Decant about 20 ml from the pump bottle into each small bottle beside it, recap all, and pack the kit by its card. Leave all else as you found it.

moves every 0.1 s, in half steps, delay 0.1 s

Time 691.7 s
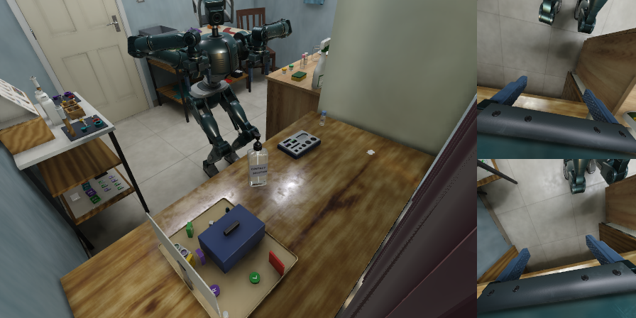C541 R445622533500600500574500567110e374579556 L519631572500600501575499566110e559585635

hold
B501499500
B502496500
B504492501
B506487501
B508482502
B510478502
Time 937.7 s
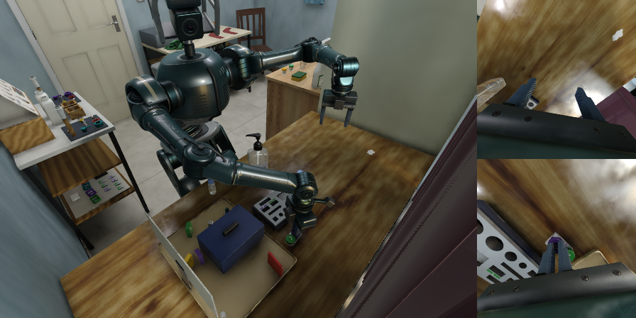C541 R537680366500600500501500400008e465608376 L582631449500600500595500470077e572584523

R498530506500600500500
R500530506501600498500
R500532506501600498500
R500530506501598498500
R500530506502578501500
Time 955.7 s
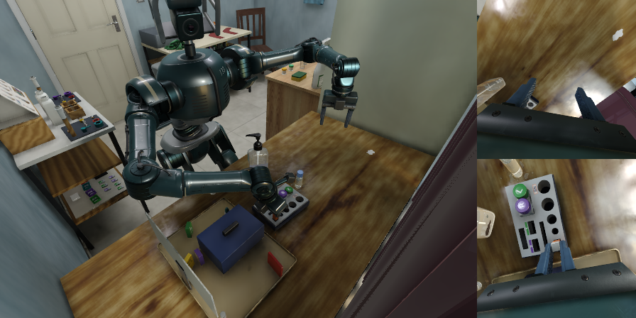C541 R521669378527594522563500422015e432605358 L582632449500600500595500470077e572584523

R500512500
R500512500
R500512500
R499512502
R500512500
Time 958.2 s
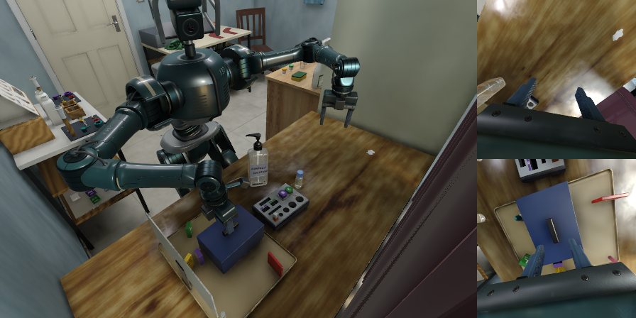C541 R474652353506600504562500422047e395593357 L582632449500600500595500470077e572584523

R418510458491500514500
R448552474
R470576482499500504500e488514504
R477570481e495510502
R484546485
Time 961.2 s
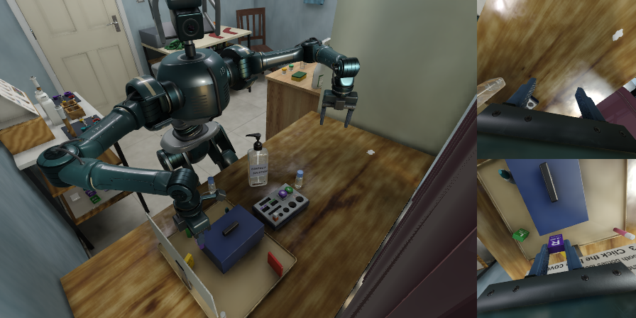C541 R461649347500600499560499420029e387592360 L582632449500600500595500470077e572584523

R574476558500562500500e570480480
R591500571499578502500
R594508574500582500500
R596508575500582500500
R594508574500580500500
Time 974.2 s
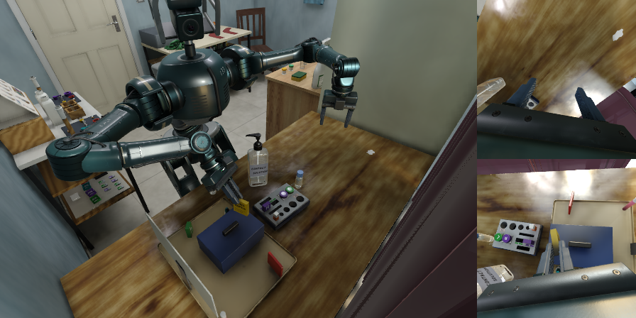C541 R494646376553582480466499406012e398585357 L582631449500600500595500470077e572583523

R564514567503404499500
R559512563502408501500
R554514561502414501500
R548524555501420498500
R542540548501428498500
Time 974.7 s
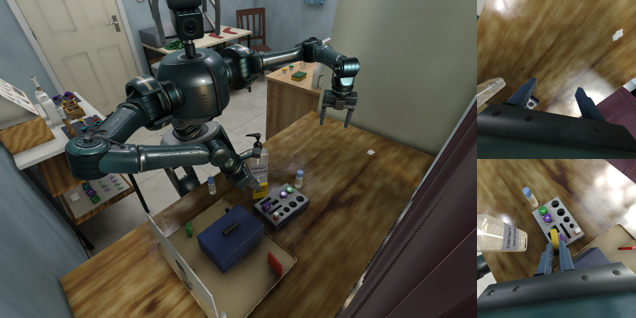C541 R509650393551582525544500410012e412585355 L582632449500600500595500470077e572583523

R526560532501452498500
R513574518500478500500
R502558505
R498526499
hold
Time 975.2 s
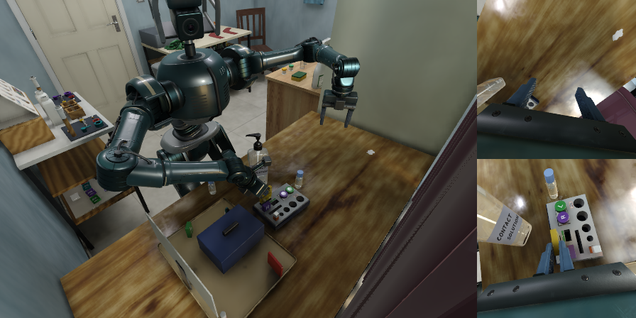C541 R513664397545582536562500422012e421594355 L582632449500600500595500470077e572583523

R500500500
hold
hold
hold
R501502498
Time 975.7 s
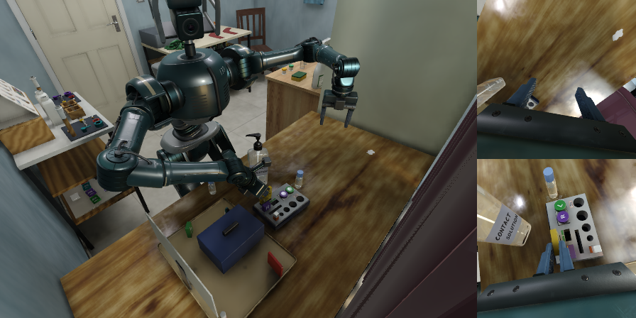C541 R513664397545582535562500422012e421593355 L582632449500600500595500470077e572583523

R501506498
R500510500
R498512499
R498514499
R500514500
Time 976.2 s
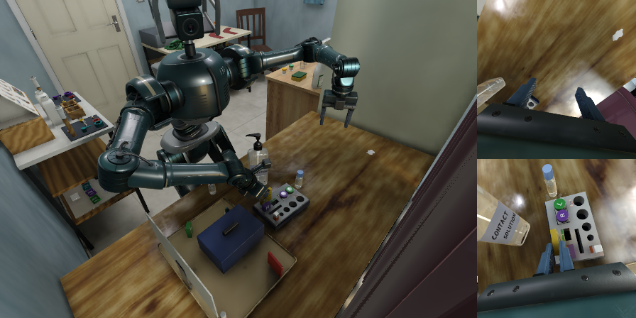C541 R513666397545582535562500422012e421595355 L582632449500600500595500470077e572583523

R500512500e506498500
R500512500
R500510500
R500512500
R500512500
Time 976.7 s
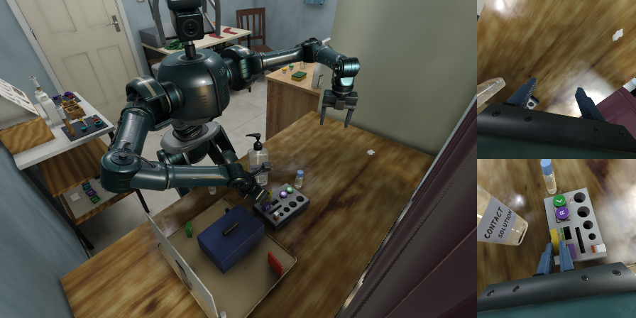C541 R513669397545582535562500422012e422595355 L582631449500600500595500470077e572584523

R500512500
R500510500
R500506500
hold
R500500500
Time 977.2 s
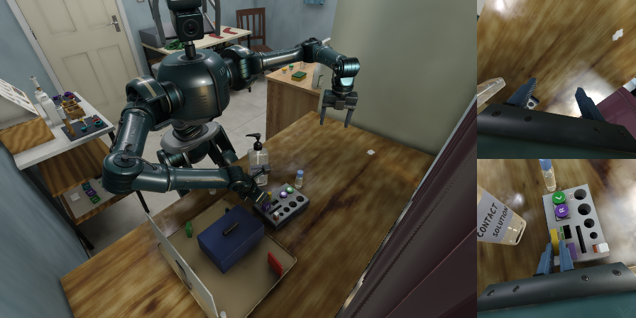C541 R513671397545582535562500422012e423597355 L582632449500600500595500470077e572584523

hold
R500500500500500500510
R500500500500500500507
hold
hold
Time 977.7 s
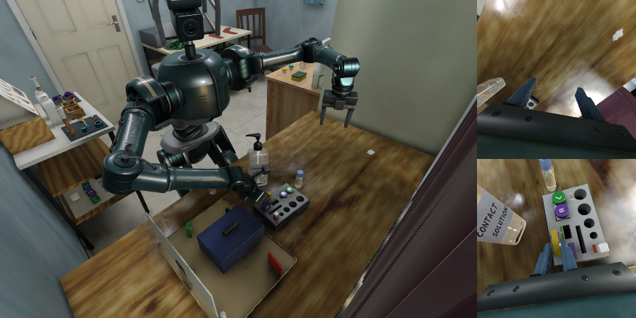C541 R513671397545582535562500422019e423597355 L582632449500600500595500470077e572584523

R498494499
R494472498
R481450493497496501500
R446448479490480509503
R408460467483464517505
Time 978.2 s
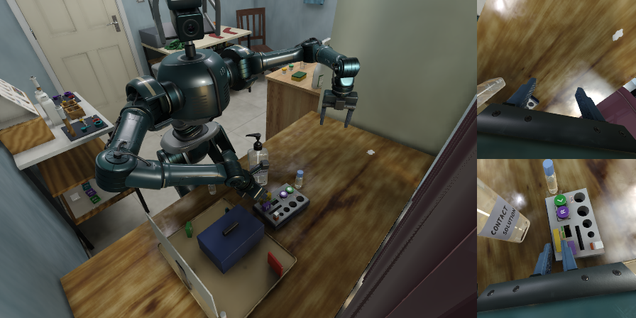C541 R507664395541584535566499425019e417592355 L582632449500600500595500470077e572584523

R390470458480458520500
R382474455477456521500e430468505
R381474452475456520500e430470510
R381474452474458518505e426476515
R384476451473458515500
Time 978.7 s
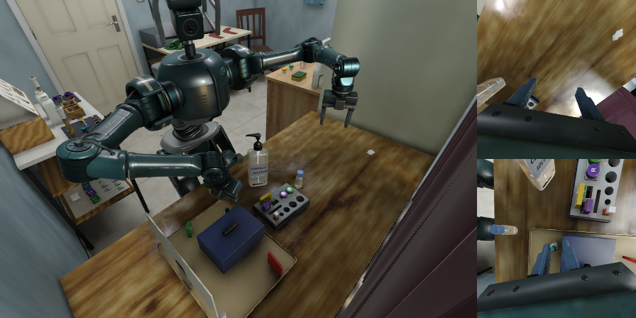C541 R478656383514596526589499455029e398585357 L582632449500600500595500470077e572584523

R384476449472456513500
R383476449470454510500
R390486452471458508504
R412520462476466506500
R440554473485478505500
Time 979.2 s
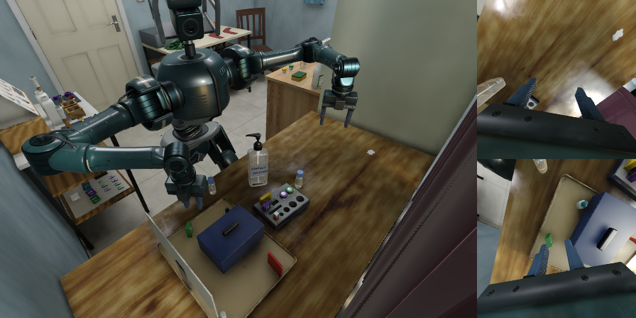C541 R450653371502600503599498489033e375588365 L582632449500600500595500470077e572583523

R469572486492488503500
R489568496
R498540499
hold
hold
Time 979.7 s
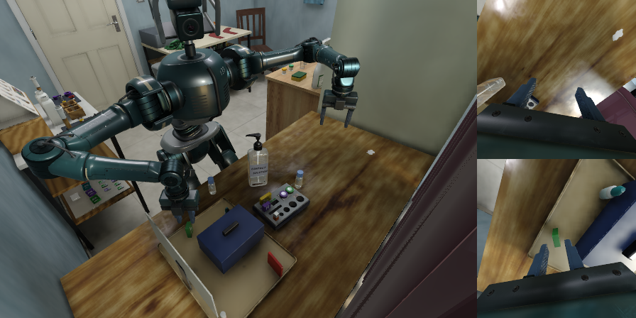C541 R446666369500600500600500495033e374591366 L582632449500600500595500470077e572583523

R500502500500500500497
R500512500500504500496
R500524500500506500500
R500536500500504500497
R499544502
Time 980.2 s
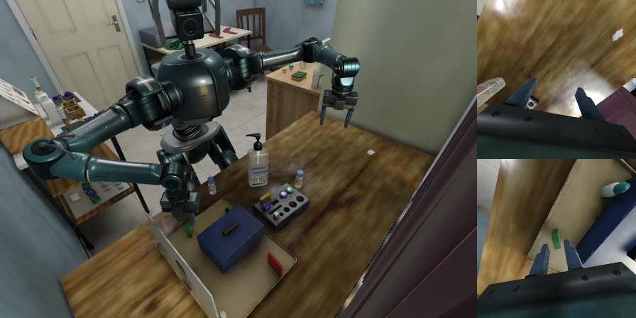C541 R446672369500600500600500492026e375592365 L582632449500600500595500470077e572583523

R498532499500500500497
hold
R500500500
R499498502500500500497
hold
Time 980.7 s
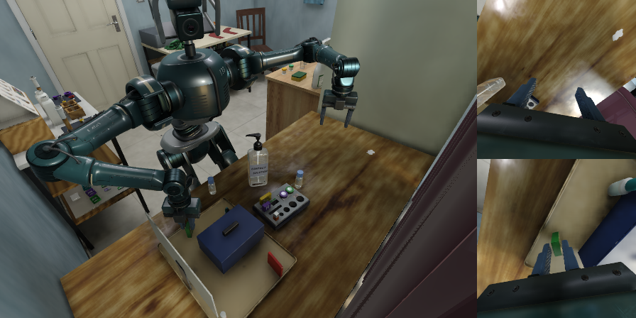C541 R446674369500600500600500492020e376593365 L582632449500600500595500470077e572583523

R500500500500500500497
hold
R500500500500500500497
R500500500
R500500500500500500497
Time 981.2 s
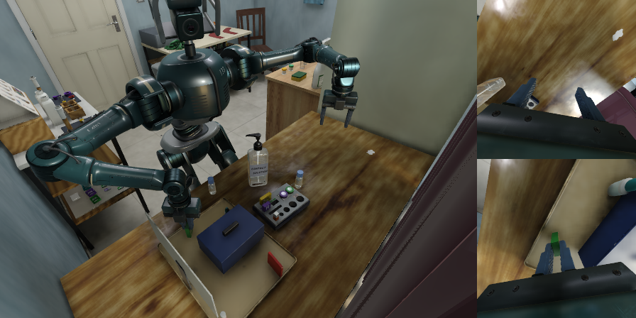C541 R446674369500600500600500492014e376593365 L582632449500600500595500470077e572583523

hold
hold
R500500500500500500496
R500500500500500500509
hold
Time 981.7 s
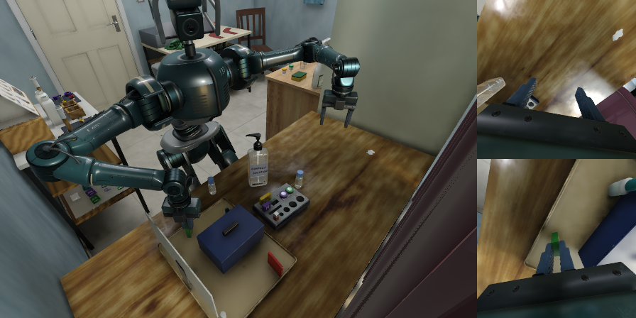C541 R446674369500600500600500492013e376593365 L582632449500600500595500470077e572583523

R500500500500500500509
hold
hold
R502474501
R502446501
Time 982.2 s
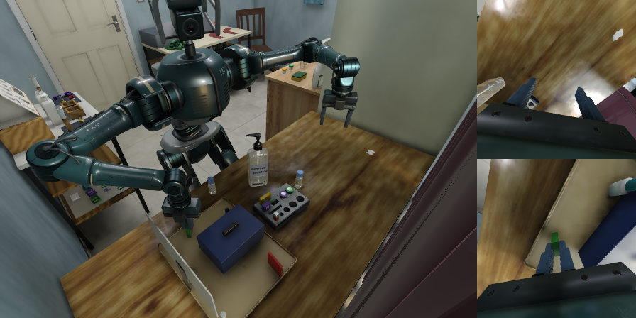C541 R446673369500600500600500492013e375593365 L582632449500600500595500470077e572583523

R500428500
R500420500
R506418500
R518424505500504500500
R555452519500518500500
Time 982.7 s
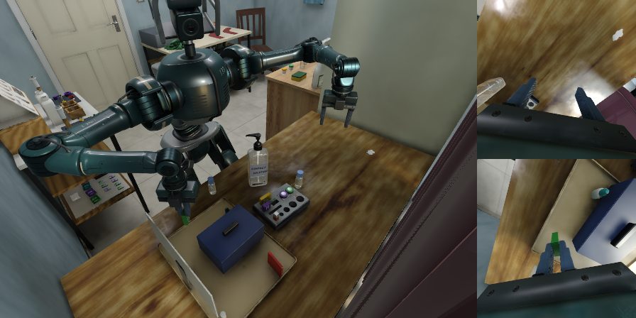C541 R448652370500600500600500491013e373590367 L582632449500600500595500470077e572583523

R595480532499532502500e612460448
R618500539499538502500e640458447
R624506541498538499500e645468461
R621508542499538497500e642482477
R623508543501538498500e645490491
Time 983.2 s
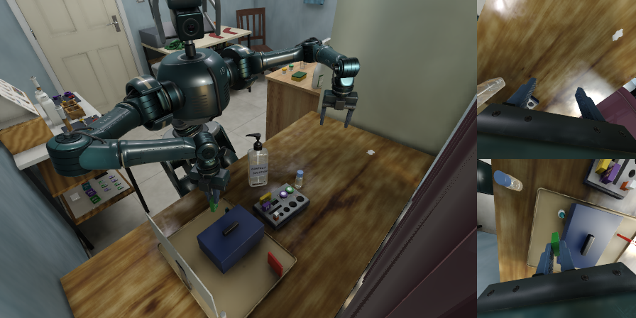C541 R476651380499600499592500461013e407581356 L582632449500600500595500470077e572584523

R625508543501538498500e638492503
R625510543499538497500e634500515
R624510541499538497500e629500528
R624512541499538497500e623506536
R614522537499536497500
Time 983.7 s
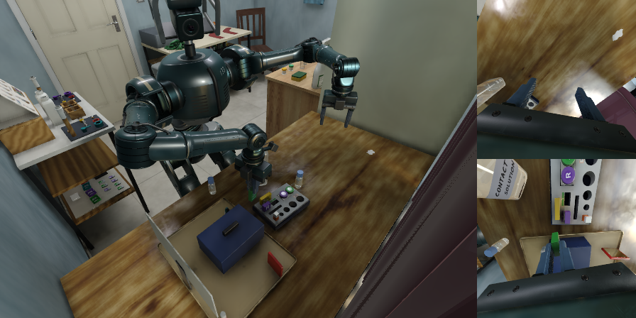C541 R508653391499600500573501432013e442581361 L582632449500600500595500470077e572584523

R600534534499532497500
R567556521499522497500
R531566508
R507548498
hold
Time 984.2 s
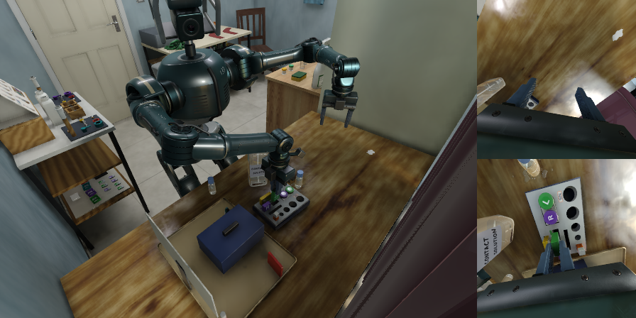C541 R523666397500600500562500421013e457589368 L582632449500600500595500470077e572584523

hold
hold
hold
hold
R499500497
